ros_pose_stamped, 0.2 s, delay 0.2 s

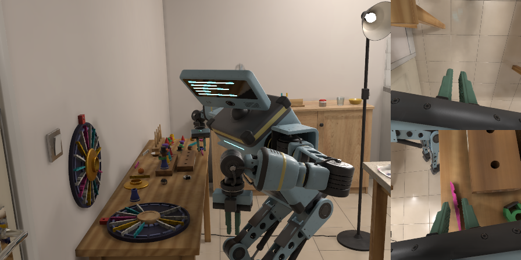R 29 -664 27, 17 47 -87, 94 -34 0, 24. L 456 463 113, 1 -1 -100, -77 64 -1, 13. Base. Camera 990 1427 678, -39 -89 -23, -91 41 -5
right_pose: {position: {x: 0.0294, y: -0.6639, z: 0.0272}, orientation: {x: -0.790, y: -0.556, z: -0.212, w: 0.149}}
right_gripper: {position: 0.0239}
left_pose: {position: {x: 0.4563, y: 0.4634, z: 0.1130}, orientation: {x: -0.423, y: 0.906, z: -0.005, w: 0.002}}
left_gripper: {position: 0.0131}
base: {forward: 0.0000, left: 0.0000, turn_left: 0.000}

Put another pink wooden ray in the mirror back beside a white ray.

right_pose: {position: {x: 0.0311, y: -0.6575, z: 0.0163}, orientation: {x: -0.790, y: -0.555, z: -0.212, w: 0.149}}
left_pose: {position: {x: 0.4565, y: 0.4633, z: 0.1130}, orientation: {x: -0.423, y: 0.906, z: -0.005, w: 0.001}}
base: {forward: -0.0001, left: 0.0000, turn_left: 0.000}
